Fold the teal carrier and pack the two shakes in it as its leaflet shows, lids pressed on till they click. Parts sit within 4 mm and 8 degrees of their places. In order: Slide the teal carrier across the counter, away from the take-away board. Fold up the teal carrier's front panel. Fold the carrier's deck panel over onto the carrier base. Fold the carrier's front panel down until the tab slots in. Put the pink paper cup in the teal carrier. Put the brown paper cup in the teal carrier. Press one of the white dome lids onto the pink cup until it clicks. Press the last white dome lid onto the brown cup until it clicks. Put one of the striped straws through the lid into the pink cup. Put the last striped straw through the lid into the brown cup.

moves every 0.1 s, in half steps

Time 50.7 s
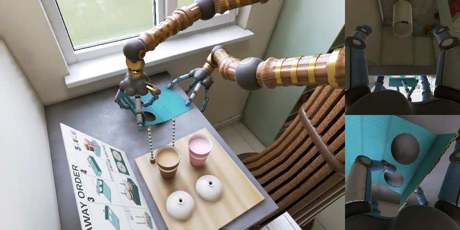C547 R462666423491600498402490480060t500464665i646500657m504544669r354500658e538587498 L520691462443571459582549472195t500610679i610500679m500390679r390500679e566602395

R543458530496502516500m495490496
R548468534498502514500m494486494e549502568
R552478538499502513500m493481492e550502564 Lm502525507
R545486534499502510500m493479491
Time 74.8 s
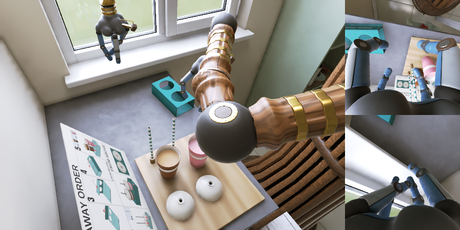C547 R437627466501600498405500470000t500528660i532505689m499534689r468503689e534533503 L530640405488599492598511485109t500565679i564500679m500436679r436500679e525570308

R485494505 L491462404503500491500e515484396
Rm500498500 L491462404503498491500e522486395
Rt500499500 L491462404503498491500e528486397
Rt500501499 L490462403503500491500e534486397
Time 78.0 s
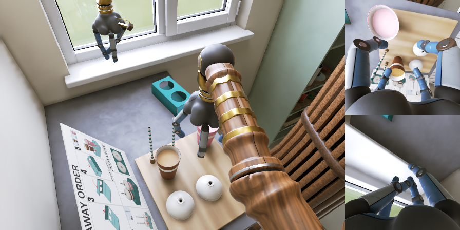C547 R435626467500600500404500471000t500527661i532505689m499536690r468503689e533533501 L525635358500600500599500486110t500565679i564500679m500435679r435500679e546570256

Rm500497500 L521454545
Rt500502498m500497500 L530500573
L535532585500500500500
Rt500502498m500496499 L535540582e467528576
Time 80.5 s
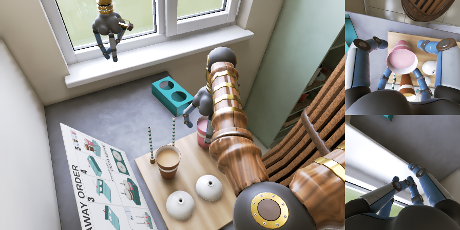C547 R435626467500600500404500471000t500526661i532505689m499534690r468503689e533532501 L534651380500600500599500485110t500565679i564500679m500435679r435500679e538580277

hold
Li499500500m500501500
L501500499t500494500i494500500m500506500r506500500
Lt500488500i488500500m500512500r512500500
Lt500488500i488500500m500512500r512500500
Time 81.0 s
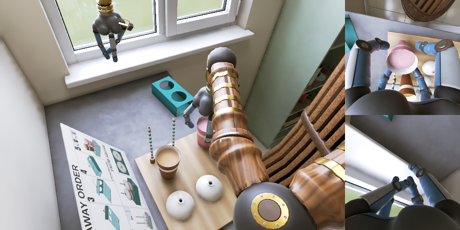C547 R435626467500600500404500471000t500526661i532505689m499534690r468503689e533532501 L534651381500600500599500486095t500557679i557500679m500443679r442500679e538580277

Lt500488500i488500500m500513500r512500500
Lt500488500i488500500m500513500r512500500
Lt500498499i497500499m500504499r503500499
Lt500496498i493500498m500507497r506500498
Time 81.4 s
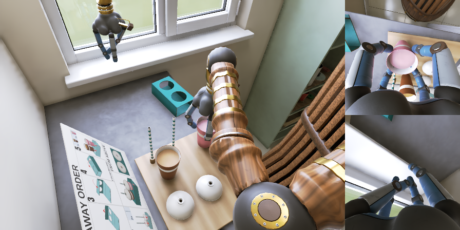C547 R435626467500600500404500471000t500526661i532505689m499534690r468503689e533532501 L534651381500600500599500486078t500549679i549500679m500451679r452500679e538580277

Lt500493497i489500496m500512495r509500496
hold
Lm501511497r508500498
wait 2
L500482500
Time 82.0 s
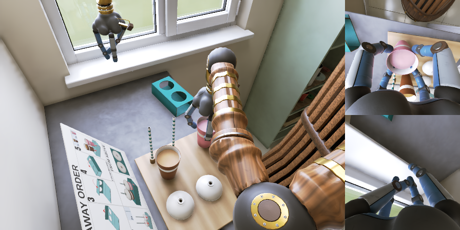C547 R435626467500600500404500471000t500526661i532505689m499534690r468503689e533532501 L534651381500600500599500486076t500548678i547500678m500452678r453500678e538580277

L493466507
L472460526
L450460547
L435460560e465468560
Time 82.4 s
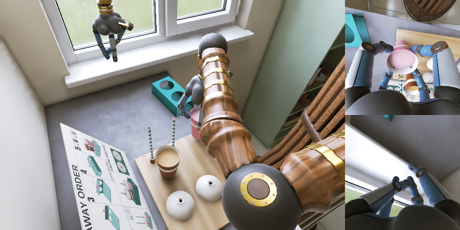C547 R435626467500600500404500471000t500526661i532505689m499534690r468503689e533532501 L526643388500600500599500486076t500548678i547500678m500452678r453500678e534576283

L434460564e465464566
L435460566e471470569
L437460567e474470572
L441464571e477474577
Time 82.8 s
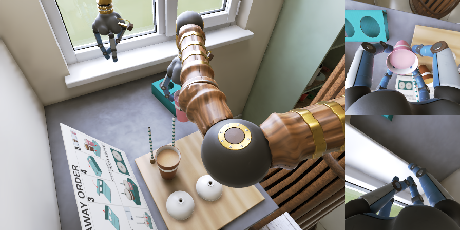C547 R435626467500600500404500471000t500526661i532505689m499534690r468503689e533532501 L511635404501600499599499486076t500548678i547500678m500452678r453500678e526569299

L447468577e481476581
L454474583e486478588
Rm500498500 L460478589e490480595
L469484594e496484598
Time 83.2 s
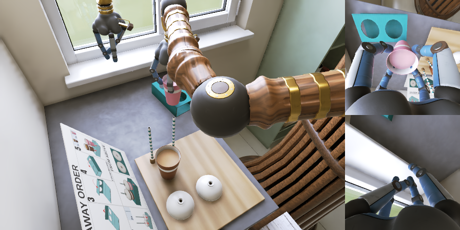C547 R435626467500600500404500471000t500526661i532505689m499535690r468503689e533532501 L500630423501600499599499486076t500548678i547500678m500452678r453500678e523564319

L476488596e502486600
Rm500497499 L482492598e507486606
L486494597e513484609
L489496594e520486604
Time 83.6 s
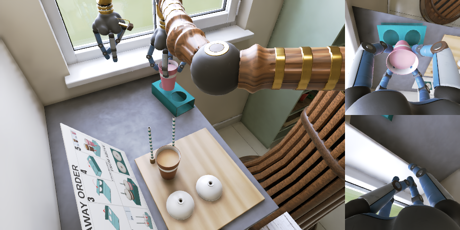C547 R435626467500600500404500471000t500526661i532505689m499535690r468503689e533532501 L496629446501600499599499486076t500548678i547500678m500452678r453500678e524560343

L490498584e524490597
L495508555e520500569
Rt500502499 L498514526e512504536
L500508506
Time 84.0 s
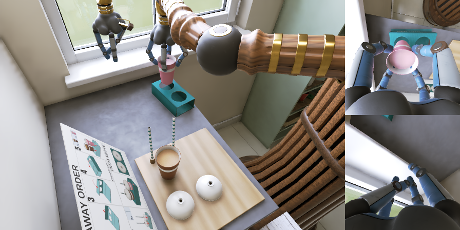C547 R435626467500600500404500471000t500527661i532505689m499535690r468503689e533532501 L494632457501600499599499486076t500548678i547500678m500452678r453500678e528559358

Rt500501499 L500500497
Rt500503497
Rm500498500
Rt500501499 L504496498
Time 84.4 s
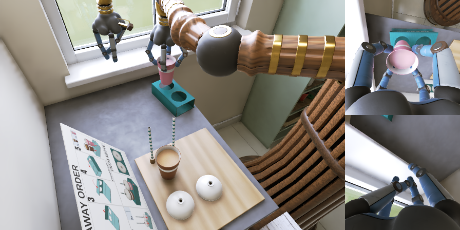C547 R435626467500600500404500471000t500528660i532505689m499536690r468503689e533532501 L494632457500600500599500486076t500548678i547500678m500452678r453500678e528559358

hold
Rm500496499
Rt500501499
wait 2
L501508499
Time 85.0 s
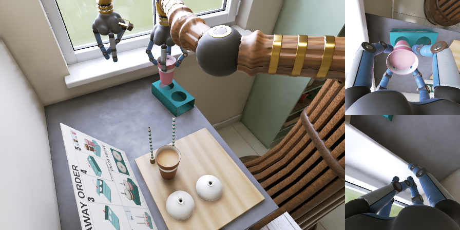C547 R435626467500600500404500471000t500527661i532505689m499535690r468503689e533532501 L494632457500600500599500486076t500548678i547500678m500452678r453500678e528559358

Rt500500499 L499522499
L500538497499502499500
Rt500501499 L501548499
Rt500502499 L503552497
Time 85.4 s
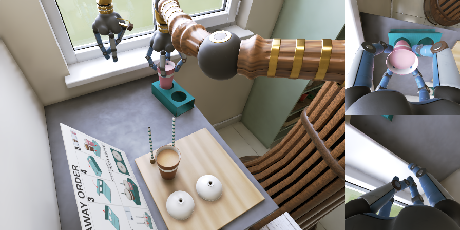C547 R435626467500600500404500471000t500526661i532505689m499535690r468503689e533532501 L493641457501600499599499485076t500548678i547500678m500452678r453500678e530564360

L503548497
L503540497e510518512
Rt500501499 L504528498e507510513
L503520497e507510510
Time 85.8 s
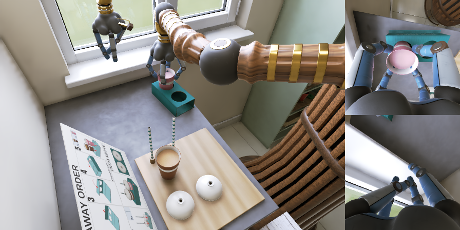C547 R435626467500600500404500471000t500527661i532505689m499535690r468503689e533532501 L493651457501600499599499485076t500548678i547500678m500452678r453500678e531568361

L503516497m502510497r507501498e507510510
L503506497
Rt500504497 L503500497t500495499i492500498m502508498r506500499
Lt500498500i498500500m500503500r502500500
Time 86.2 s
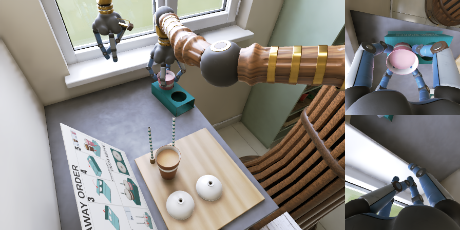C547 R435626467500600500404500471000t500527661i532505689m499535690r468503689e533532501 L493653457501600499599499485076t500548678i547500678m500452678r453500678e532569361

Rt500501499 Lt500501500i501500500m500499500r499500500
Rm500498499 Lt500501500i501500500m500499500r499500500
Rt500500499 Lt500502500i502500500m500498500r498500500
Rt500502498m500499500 Lt500502500i502500500m500498500r497500500
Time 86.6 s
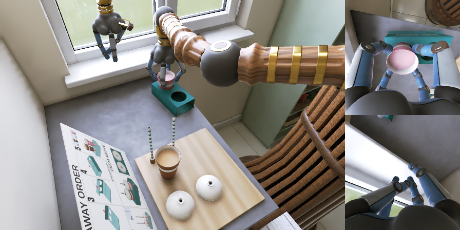C547 R435626467500600500404500471000t500527661i532505689m499535690r468503689e533532501 L493654457501600499599499485079t500550679i549500679m500451679r452500678e532569361

Rt500500499m500499500 Lt500506500i506500500m500494500r494500500
Rt500502498 Lt500509500i510500500m500491500r490500500
Rt500501500m500498500 Lm500492500
Rt500501499
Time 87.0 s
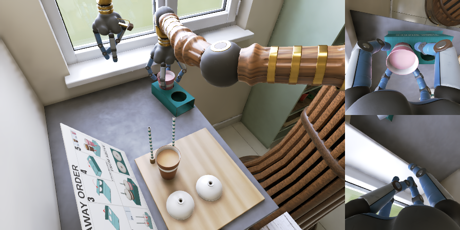C547 R435626467500600500404500471000t500527661i532505689m499536690r468503689e533532501 L493654457501600499599499485096t500558679i557500679m500443679r443500678e532569361

Rt500501499m500498500
Rt500503498m500496499 Lm500499500
Rt500504496m500495499
Rt500501499 Lr499500500
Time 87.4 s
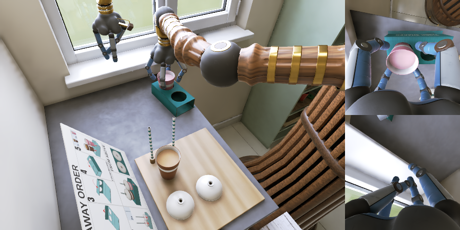C547 R435626467500600500404500471000t500528660i532505689m499536690r468503689e533532501 L493654457501600499599499485099t500559679i559500679m500441679r441500678e532569361

Rt500502498
Rt500501499
Rt500501499m500497499
L504496498t500503500i503500500m500497500r497500500
L504482498t500506500i505500500m500494500r495500500
Rm500498499 L503462497t500505500
L501434493500498500500
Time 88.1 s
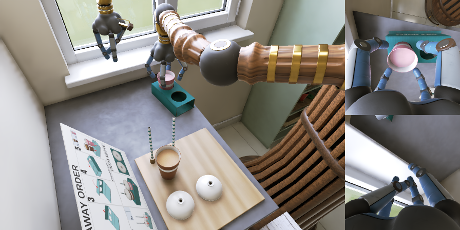C547 R435626467500600500404500471000t500527661i532505689m499535690r468503689e533532501 L493650457500600499599500485108t500564679i563500679m500437679r437500678e531568360

L499418483e487462488
L493422455500496500500e479464461
L485438425500492500500e475480436
Rm500498500 L480456407500492500500e476490420
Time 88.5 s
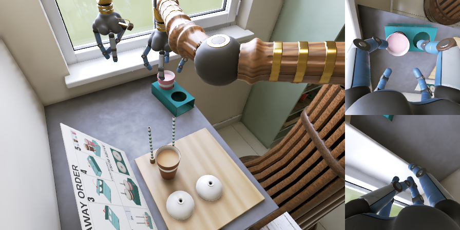C547 R435626467500600500404500471000t500528660i532505689m499535689r468503689e532532501 L491633448500600500599500488110t500564679i564500679m500435679r436500678e526561349

L480468399499490499500e482494414
L481472397500490497500e486496413
L481474400500490497500e490496417
L484476397499490499500e495498418
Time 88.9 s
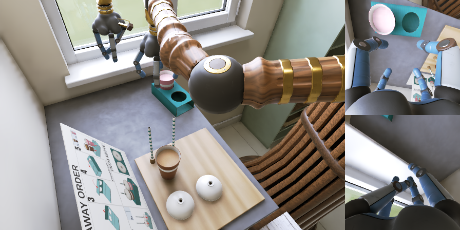C547 R435626467500600500404500471000t500527660i532505689m499535690r468503689e533532501 L486627426500600501600500496110t500564679i564500679m500435679r436500678e522559327

L487478394499490499500e498496418
L493480394499488499500
L498482394499488499500
L505486392499490499500e512502415
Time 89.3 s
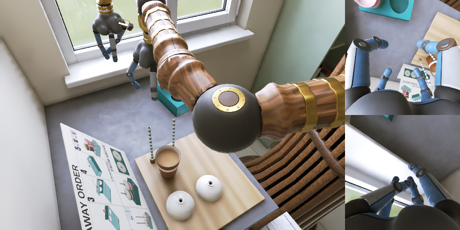C547 R435626467500600500404500471000t500527660i532505689m499535690r468503689e533532501 L484622403499600500600501504110t500564679i564500679m500435679r436500678e523560306

L510488394499490499500e517502412
L517490395499490499500e523506412
L522494395500490497500e528510411
L527498396500490497500e534512411
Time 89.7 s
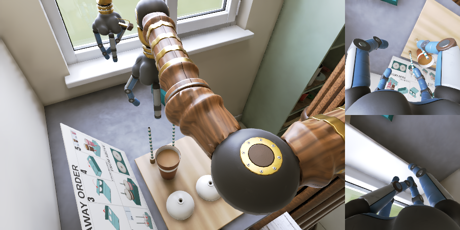C547 R435626467500600500404500471000t500527660i532505689m499535690r468503689e533532501 L487620380499600501599501512110t500564679i564500679m500435679r436500678e529560284

L531500397499488499500e538510413
L534500397499488499500e541510418
L534504397499490499500e547512418
L531520403499492499500e550520426
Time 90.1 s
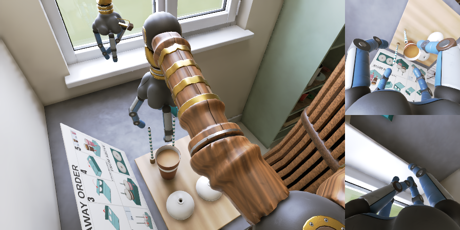C547 R435626467500600500404500471000t500527660i532505689m499535690r468503689e533533501 L494621357499600500598501520110t500564679i564500679m500435679r436500678e539563263

L526542417500492497500e549530439
L517566450500494497500e536542468
L508582480e520544494
L504568496e507534507
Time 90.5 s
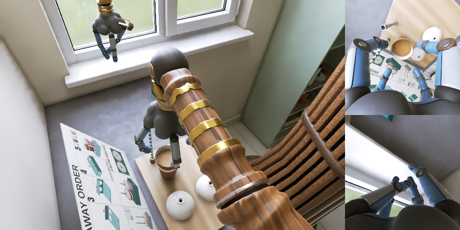C547 R435626466500600500404500471000t500527660i532505689m499535690r468503689e533532501 L498634345500600501597500524110t500564679i564500679m500435679r436500678e548571254

L503544500e503522506
L503520500
hold
hold
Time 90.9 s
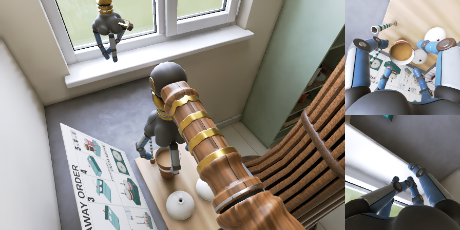C547 R435626467500600500404500471000t500527660i532505689m499535690r468503689e533533501 L498640346500600500597500524110t500564679i564500679m500435679r436500678e549574254

hold
L501500499
hold
hold
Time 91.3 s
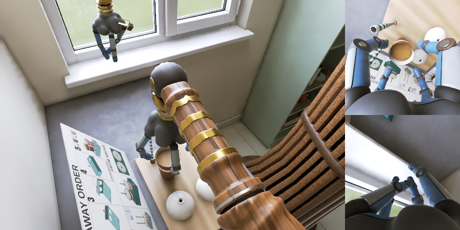C547 R435626467500600500404500471000t500527660i532505689m499535690r468503689e533533501 L497641346500600500597500524110t500564679i564500679m500435679r436500678e549574254

L503498500
hold
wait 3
L500510500
L499522501
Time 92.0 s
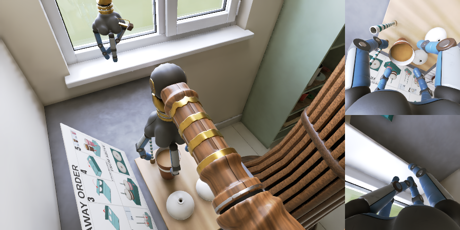C547 R435626467500600500404500471000t500527660i532505689m499535690r468503689e533533501 L497642346500600500597500524110t500564679i564500679m500435679r436500678e549574255

L500534500
L503542500
L503536500
L501526499499500501500
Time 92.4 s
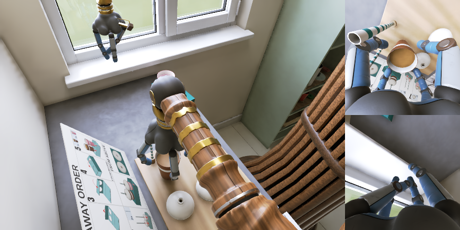C547 R435626467500600500404500471000t500527660i532505689m499535690r468503689e533533501 L497650346500600500597500524110t500564679i564500679m500435679r436500678e550579256

L501512499e497498503
L503502500e497498503
Le499500501
hold
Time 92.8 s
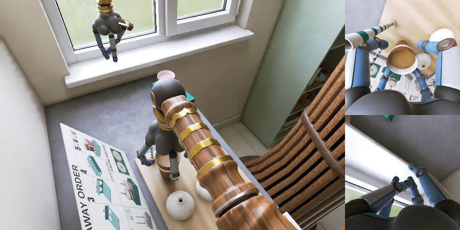C547 R435626467500600500404500471000t500527660i532505689m499535690r468503689e533533501 L497652346500600500597500524110t500564679i564500679m500435679r436500678e550579256

hold
Lt500498500i497500500m500503500r502500500
Lt500492500i492500500m500508500r508500500
Lt500488500i488500500m500512500r511500500
Lt500488500i488500500m500512500r511500500
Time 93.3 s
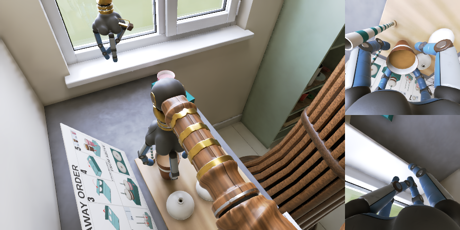C547 R435626467500600500404500471000t500527660i532505689m499535690r468503689e533533501 L497652346500600500597500524092t500555679i556500679m500443679r443500678e550579256

Lt500488500i488500500m500512500r511500500
Lt500489500i489500500m500512500r511500500
Lt500499500i498500500m500502500r501500500
Lt500497499i495500498m500505498r504500499
Lt500494497i491500496m501510496r507500497
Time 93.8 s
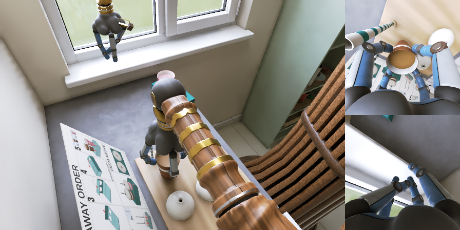C547 R435626467500600500404500471000t500527660i532505689m499535690r468503689e533533501 L497652346500600500597500524078t500548679i548500679m500451679r451500678e550579256

Lt500492497i489500496m501511496r509500497
Li491500497
hold
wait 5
L503480500
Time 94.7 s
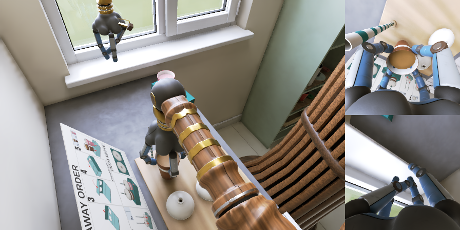C547 R435626467500600500404500471000t500527660i532505689m499535690r468503689e533532501 L497651346500600500597500524075t500547678i547501678m500452678r453500678e550579256

L503460500
L501436499
L501414499e484458499
L503400500e482448499
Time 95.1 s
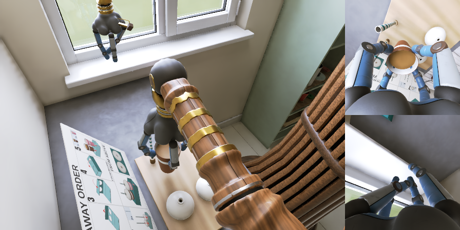C547 R435626467500600500404500471000t500527660i532505689m499535690r468503689e533532501 L497636346500600500597501524075t500547678i547501678m500452678r453500678e548573255

L503398500e480450503
L503396500e483450501
L501396499e482446505
L501396501e480444509
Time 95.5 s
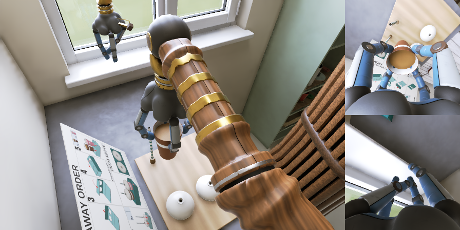C547 R435626467500600500404500471000t500527660i532505689m499535690r468503689e533532501 L497613346499600500597501524075t500547678i547501678m500452678r453500678e545561254

L500398506e479444513
L498402520500502500500e474446525
L496412540500506500500e467444538
L489436567500508500500e459414552
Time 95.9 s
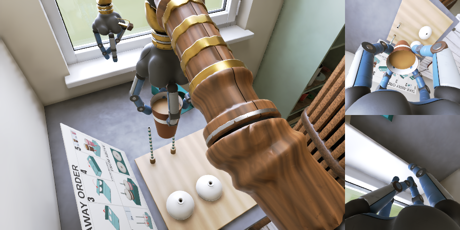C547 R435626466500600500404500471000t500527660i532505689m499535690r468503689e533532501 L496593353499600500598501521075t500547678i547501678m500452678r453500678e540548259

L486460585499510499500e457396569
L484478595500512500500e457434581
L485492598501512501500e457478589
L487504598503512500500e462504587
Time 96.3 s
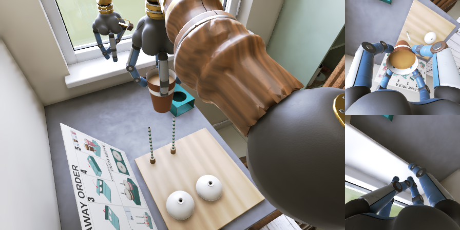C547 R435626467500600500404500471000t500527660i532505689m499535690r468503689e533532501 L492590374500600499599500512075t500547678i547501678m500452678r453500678e530533276

L492510596501512501500r507501498e466508589
L500520593501512501500e471510586
L508528593501512501500e476516584
L515538589501512501500e480526580
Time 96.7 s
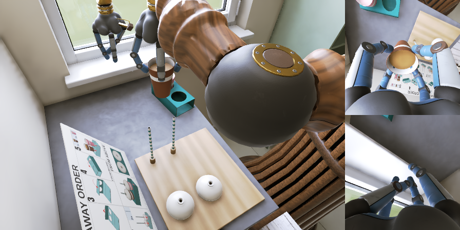C547 R435626467500600500404500471000t500527660i532505689m499535690r468503689e533532501 L492596396501600499600499503075t500547678i547501678m500452678r453500678e524535295

L522546584501512501500e485530571
L528554578503510503500e488536568
R503498497 L530558573503510503500e492536564
L535562568501510501500e495534561
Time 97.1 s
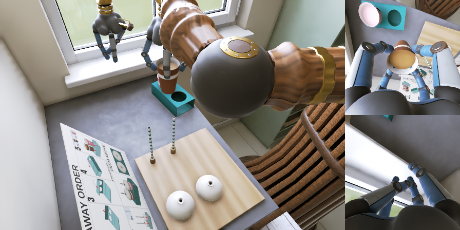C547 R435626467500600500404500471000t500527660i532505689m499535690r468503689e533532501 L497608414500600500600500495075t500547678i547501678m500452678r453500678e521541311

L536562567501508501500
L536562567501508501500
L536560567501510501500
L536558564501510501500e508552562
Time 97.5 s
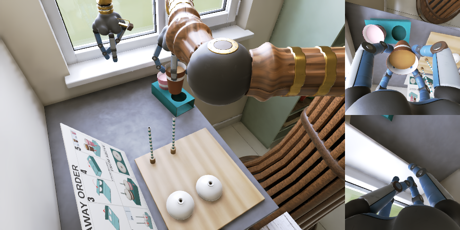C547 R435626467500600500404500471000t500527660i532505689m499535690r468503689e533533501 L504623430500600499599500488075t500547678i547501678m500452678r453500678e521549325

L531554557501508501500e509546558
L524544536e507530539
L513530515503502500500e505524518
L504514501e503516506
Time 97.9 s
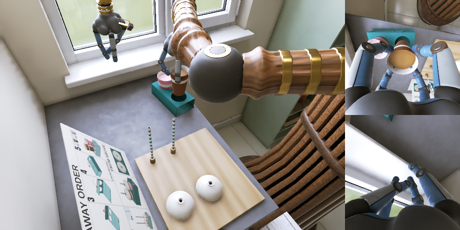C547 R435626467500600500404500471000t500527660i532505689m499535690r468503689e533532501 L508632437500600500599500485075t500547678i547501678m500452678r453500678e522557333

Le502504504
L503496497
hold
hold
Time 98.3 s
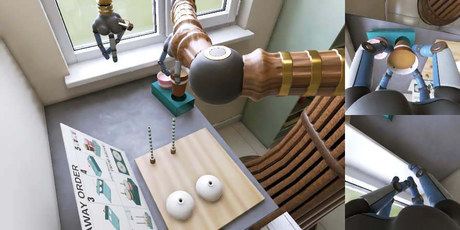C547 R435626467500600500404500471000t500527660i532505689m499535690r468503689e533532501 L508632437500600500599500485075t500547678i547501678m500452678r453500678e522557333

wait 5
L503496497r507502498
hold
hold
L504508498497500500500
